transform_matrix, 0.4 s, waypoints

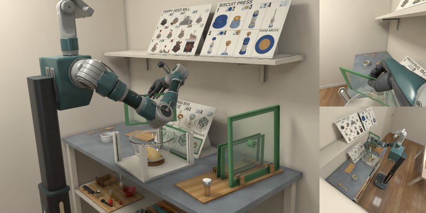R 500 38 364, -54 38 -75, 45 88 12, 0, tips 15 38 124, 20 54 125, 4 53 124, -13 51 121, -28 53 110. Base. Camera -548 -1362 710, 60 76 -23, 77 -63 -5
matrix: -0.711 0.450 -0.540 0.500 0.275 0.885 0.376 0.038 0.648 0.119 -0.753 0.364; gripper: 0.000; thumb: 0.015 0.038 0.124; index: 0.020 0.054 0.125; middle: 0.004 0.053 0.124; ring: -0.013 0.051 0.121; little: -0.028 0.053 0.110
base: 0.000 0.000 0.000

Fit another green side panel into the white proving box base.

matrix: -0.769 0.084 -0.634 0.459 -0.029 0.986 0.166 0.113 0.639 0.146 -0.756 0.357; thumb: 0.015 0.046 0.122; index: 0.021 0.050 0.124; middle: 0.004 0.052 0.124; ring: -0.013 0.050 0.121; little: -0.028 0.054 0.110
